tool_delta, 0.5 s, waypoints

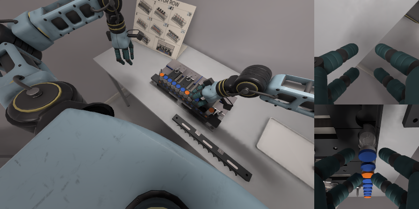R 177 422 248, -35 88 31, -68 -1 -73, 28, tips 19 -22 131, 19 23 131, -19 13 129, -19 -13 129. L -142 355 414, 0 100 0, -7 0 -100, 20, tips 19 18 131, 19 -18 131, -19 -18 131, -19 18 131. Base. Camera 550, 0 90 44, 100 0 0

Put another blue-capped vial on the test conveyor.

R501498471502500502502t500498500i500501500m500509502r500491503 L500500500500500500499i500500501m500500500r500500500 B500500500
